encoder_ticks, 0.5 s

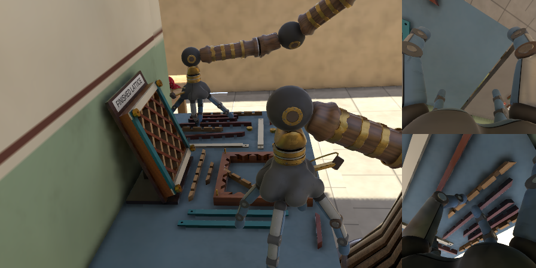R joints 30 49 -55 54 38 -88 107, 809 -329 57, -2 1 -100, -9 -100 0, 20, tips 0 -20 179, 146 0 158, 0 20 179, -146 0 157. L joints 96 35 -77 112 38 -115 -24, 479 562 170, 0 0 -100, -94 34 0, 195, tips 0 110 179, 110 0 179, 0 -110 179, -110 0 179. Torso joints 510. Base. Camera 527 1216 713, 16 -89 -42, -99 -14 -9
2387,2603,1425,2658,2485,1042,3260,20,0,-20,179,146,0,158,0,20,179,-146,0,157,3142,2448,1176,3318,2480,738,1778,195,0,110,179,110,0,179,0,-110,179,-110,0,179,510,0,0,2048

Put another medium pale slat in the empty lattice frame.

2376,2602,1428,2626,2479,1074,3246,20,0,-19,178,146,0,158,0,20,179,-146,0,158,3142,2448,1176,3318,2481,738,1778,195,0,110,179,110,0,179,0,-110,179,-110,0,179,510,0,0,2048
